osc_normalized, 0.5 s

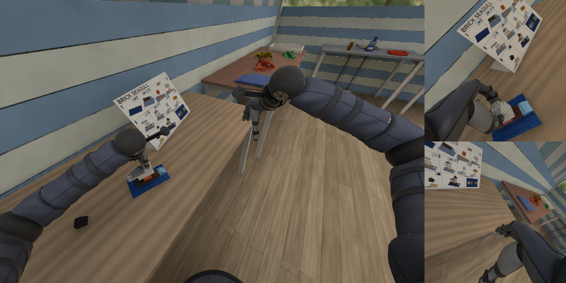R 545 -197 242, 0 0 -100, 100 0 0, 96, tips 15 -12 123, 21 106 124, 4 106 125, -13 107 122, -28 104 102. L 539 212 108, 2 0 -100, -84 -54 -1, 23, tips 16 -26 124, 24 -64 125, 7 -64 124, -10 -43 56, -22 -41 51. Base. Camera 130 -11 561, 74 -8 -67, -11 -99 0

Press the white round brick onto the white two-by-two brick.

[0.000, 0.000, 0.000, 0.000, 0.000, 0.000, -1.00, 0.000, 0.000, 0.000, 0.000, 0.000, 0.000, 0.000, 0.000, 0.000, 0.000, 0.000, 0.000, 0.000, 0.000, 0.000, 0.003, -0.005, 0.060, 0.000, 0.000, 0.000, 0.82, 0.000, 0.000, 0.000, 0.000, 0.000, 0.000, 0.000, 0.000, 0.000, 0.000, 0.000, 0.000, 0.000, 0.000, 0.000, 0.000, 0.000, 0.000]
